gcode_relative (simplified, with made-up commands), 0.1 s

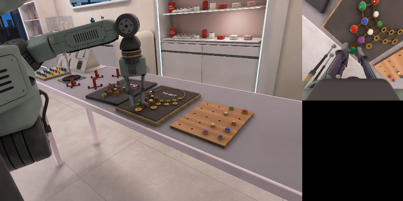R 611 -78 67, 1 0 -100, 40 -92 0, 22. Base. Camera 23 -373 346, 85 35 -40, 35 -93 -9

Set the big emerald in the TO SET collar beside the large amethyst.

G91 G1 X-0.1 Y0.3 Z-6.2 A0.0 B0.0 C0.0 S0.2
